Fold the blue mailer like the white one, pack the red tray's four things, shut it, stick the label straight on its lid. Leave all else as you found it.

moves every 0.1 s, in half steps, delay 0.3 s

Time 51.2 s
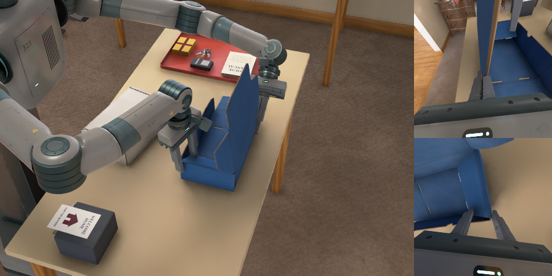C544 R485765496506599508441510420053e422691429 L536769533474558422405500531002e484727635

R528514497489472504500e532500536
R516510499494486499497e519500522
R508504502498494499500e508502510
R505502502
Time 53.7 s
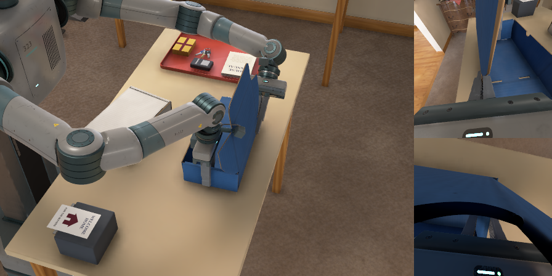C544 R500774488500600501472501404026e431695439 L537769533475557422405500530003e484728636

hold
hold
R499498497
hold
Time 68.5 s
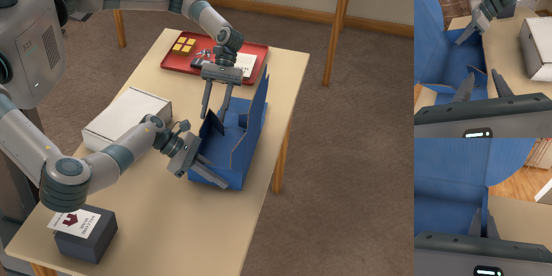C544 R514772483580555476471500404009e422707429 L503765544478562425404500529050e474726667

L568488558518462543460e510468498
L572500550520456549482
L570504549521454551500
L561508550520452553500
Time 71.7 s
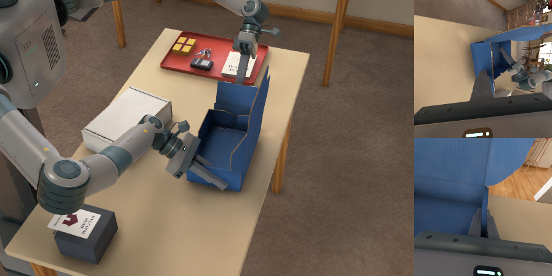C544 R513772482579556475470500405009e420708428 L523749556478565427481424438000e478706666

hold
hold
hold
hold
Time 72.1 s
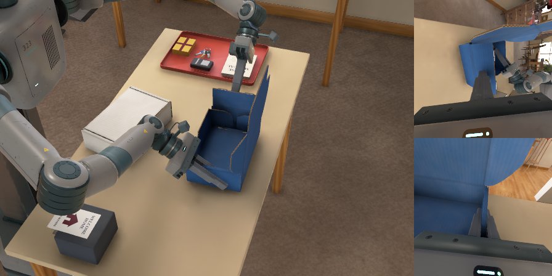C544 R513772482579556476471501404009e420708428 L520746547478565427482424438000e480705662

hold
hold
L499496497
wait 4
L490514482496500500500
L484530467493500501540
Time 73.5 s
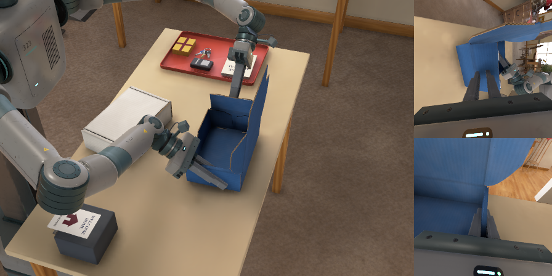C544 R513772482580556476471501404009e420708428 L519750543477562425482422440033e481709660

L492520488543500487495
L494518493549500485500
L495518496549500485493
L498520499549500485500
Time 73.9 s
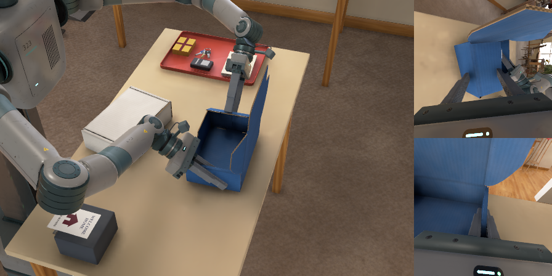C544 R513772482579556476471500404009e420708428 L517756538479566428481425436079e482709656

L498518499549500485493
L499520502549500485500
R499500502 L500518500549500485494e515440406
Re505504504 L501522503549500485500e513446400
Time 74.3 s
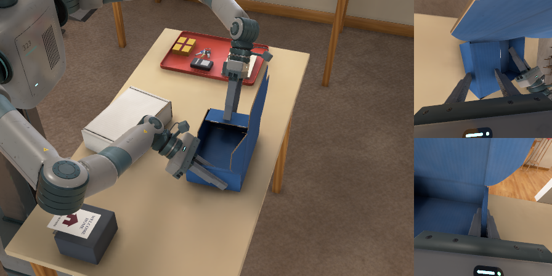C544 R513772482579556476471500404009e420708428 L517759537484584448476445420068e486698647

L502524501549500485496e509454394
L503528503550500483500e506466391
L503528503547500484497
L503522503534500489500
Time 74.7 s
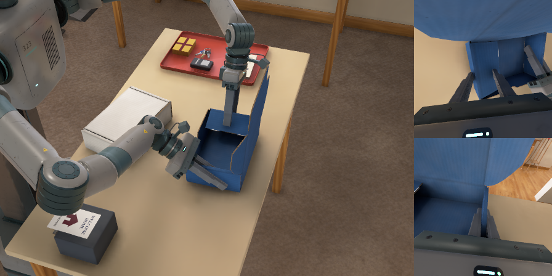C544 R513772482579557476471500404009e420708428 L517762538491596472473471408056e488689634

hold
L501508503508500497500
hold
hold
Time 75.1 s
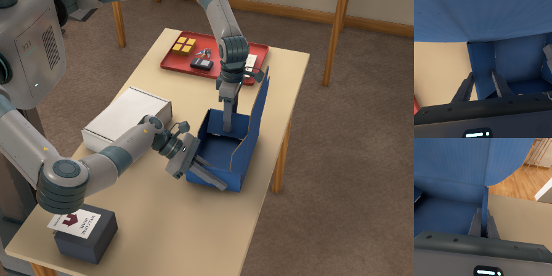C544 R513772482579557476471500404009e421707428 L518766538499600497471497404050e489683619

hold
L501518498
L500534496500498500504
L500546496
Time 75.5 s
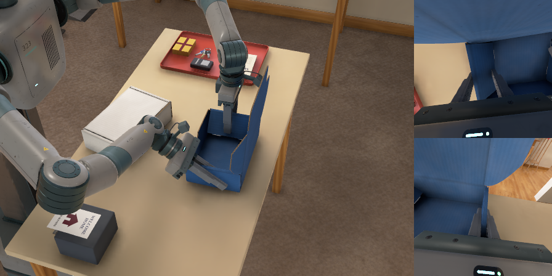C544 R513772482579556476471500404009e421707428 L518766538500600500471500404050e489683616

L499546497
L500534504
L500520509498500499490
L502510514498500499490
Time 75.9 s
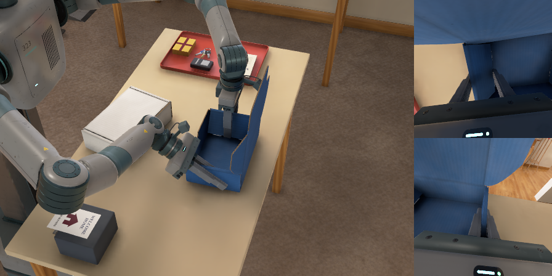C544 R513772482579557476471500404009e421707428 L518771537500600501472501404055e489685615

L502502514500500500482
L502498514
L501496512500498500490
L502494514500498500489
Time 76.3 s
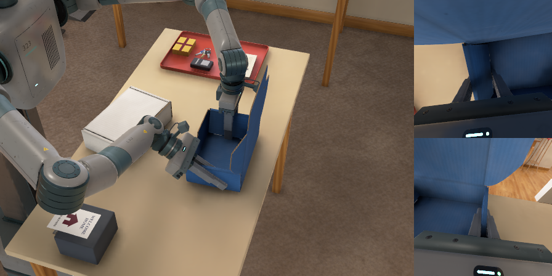C544 R513772482580556476471500404009e420707428 L519774539500600500471501404039e489688616

L502494514
L503494512500500500495
hold
R498502499
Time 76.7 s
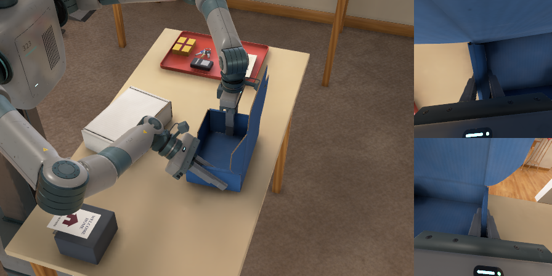C544 R513772482580556476471500404009e420707427 L519774540500600500472500404027e489688618

L500498504503500499490
hold
hold
L497498501503498499492
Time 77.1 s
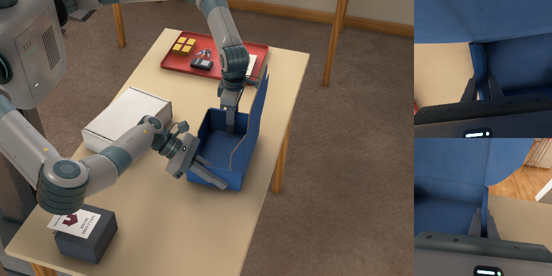C544 R513772482580556476471501404009e420707428 L519773541500600499471499404023e489688620

L498498504502498501490
hold
L498496499499500497500
L506494496497500483500e498488508
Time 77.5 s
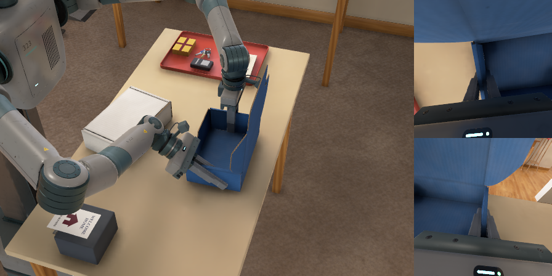C544 R513772482580556476471501404009e420707428 L520773542500600500472500404015e489688620

L514492493493500468496
L522490490487500457500
L527488488483500450500
L527490488484500449500e496480527
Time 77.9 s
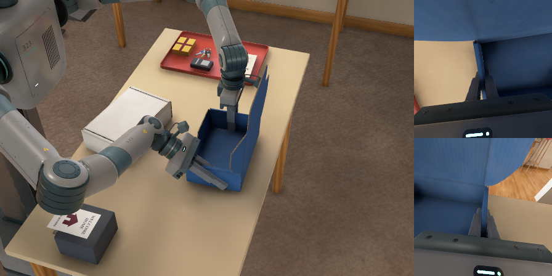C544 R513772482580555476471500404009e420707428 L520773542504600499472501404010e489687621

L529488489483498446500
L529488489483498446500
L529488489483498446500
L529490489485498447500
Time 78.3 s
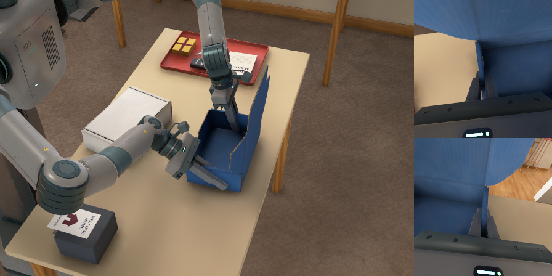C544 R513772481580555475470500405009e420707428 L524772541529595492471501404010e489684626

L531490490485498447500
L531492490485498447500
L531492490486498445500
L530496492484498449500e504554491
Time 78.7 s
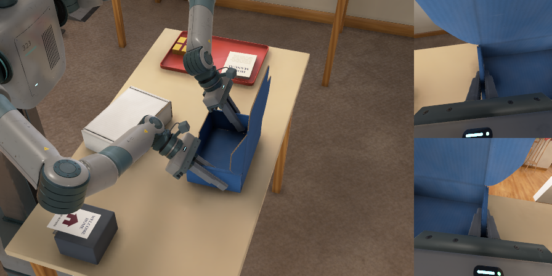C544 R513772481579556475470500405009e421707428 L528771540554583484471500404010e489684629

L526502492486496454500
L520514496491496467500
L512526497
L507538499
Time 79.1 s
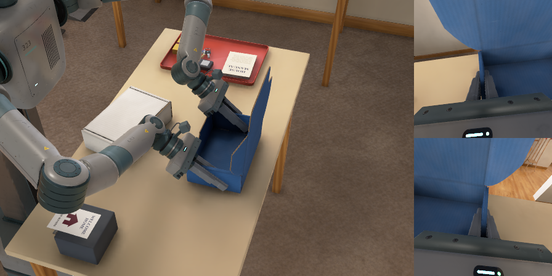C544 R513772481579556475469500405009e421707428 L532769538573564477470500405010e489690631

L502544501
L502540501
L502536501
hold
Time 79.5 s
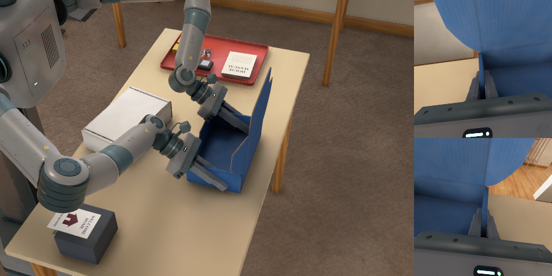C544 R513772481578557474469500405009e421707428 L534771538579556474470499405010e489696630

hold
L504528502499494488500
hold
hold
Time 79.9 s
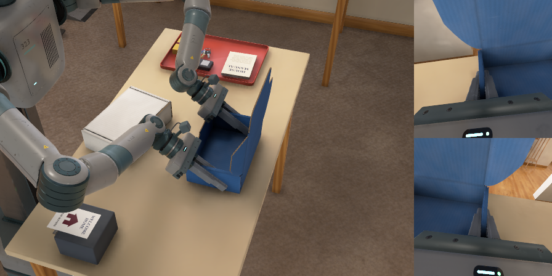C544 R513773481578557474469500405009e421707429 L534772538577559475469499405010e489696630

L504526502499494488514
hold
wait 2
L507518499
L506494496501498489500e502504486
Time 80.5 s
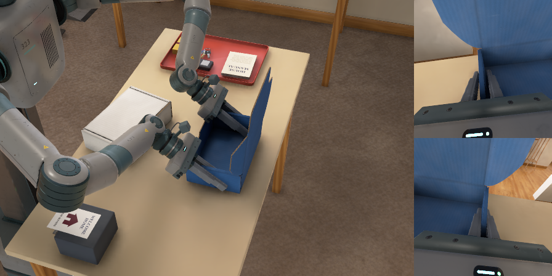C544 R513772481579556474469500405009e421707429 L533773538576560475469499405024e489696631

R498500508 L502464495503500497500
R483500512 L489432499509500515500
R469500515498496495515 L472406509516500538500e493412516
R466500511 L453396527521500556500e487396529
R477498507499500497500 L447400544525504566540e482400534
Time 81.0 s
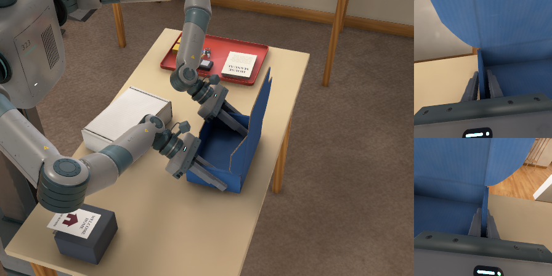C544 R513772481578557475469500405009e421707428 L533772537575561475469499405024e489694630

R495480498501502507500 L452412572526510564540e477410551
R502454492505504518500 L461426599526518563540
R489426495512504536500 L470438623526526558540
R468410503517502554500e498382495 L478448635525532551540e483480556
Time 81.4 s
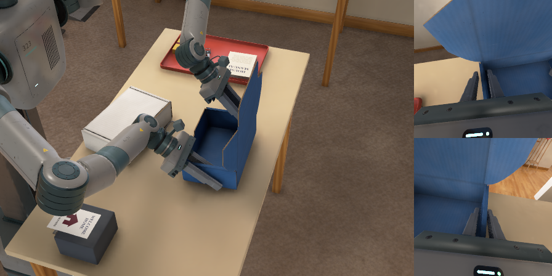C544 R510772483579556476471500404024e420708427 L529758541559579482469502405041e487680634

R452410504516492560500e485378489 L485464638523544541521e475494583
R444414497515480559500 L494480638519556531500e474504585
R443426481510462551500 L501498637515568520500
R445436462507448543500 L507508635514576513500
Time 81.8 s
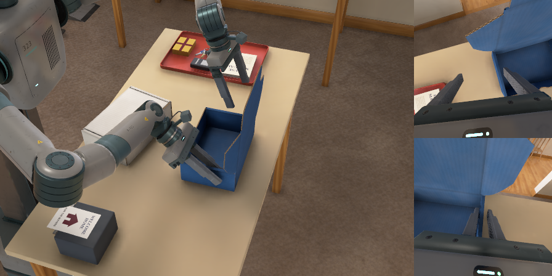C544 R509763482569569477469500405024e420697426 L524748558529595491457504410121e483670645

R446444449503438537500 L510514632512580508500
R448450441503432532500 L510516632512582508500
R449452439502430529500 L512518633510582507500e466526575
R449452437500428529500 L512518633510582507500
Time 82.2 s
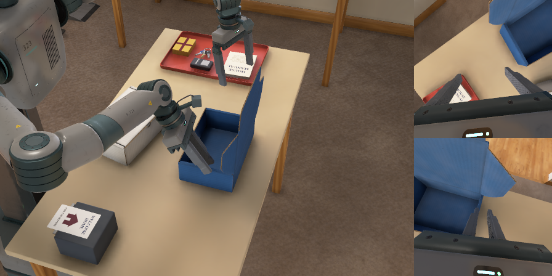C544 R500751480548587490485497401024e413682422 L524746579513599493429504430125e478672660

R449454437500428529500 L512516633511582505500
R449452437500428529500 L512516633511582505500
R449452439500428529500 L512516633511582505500
R450456442500430529500 L511516626510578507500e475520541
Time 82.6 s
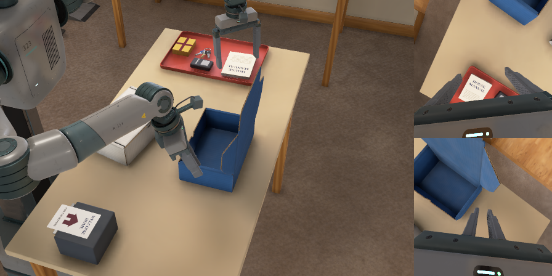C544 R492744470532594506522499402024e402678415 L526749600506600494405504468125e473677674

R463468457501448522500 L507512591507558503500e480508528
L503506552505534502500e493504510
R489492491
hold
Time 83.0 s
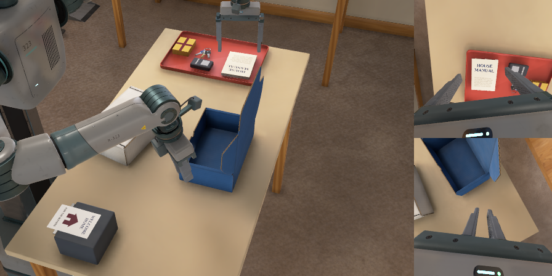C544 R485736460513598515557505418024e399677413 L528752621501600498401502512125e467681683

hold
hold
L499538502
L498574504500500500496
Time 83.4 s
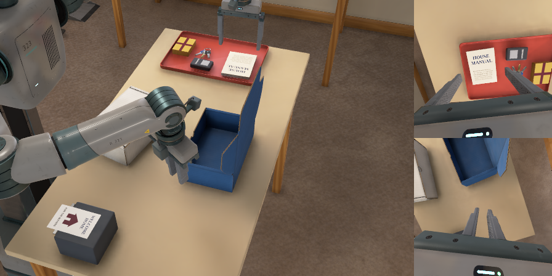C544 R482734457505598517567509426024e400676414 L529753628500600500404500527125e466681685

L498598505
L498596504498502499495e509536495
L498584504
L497570501
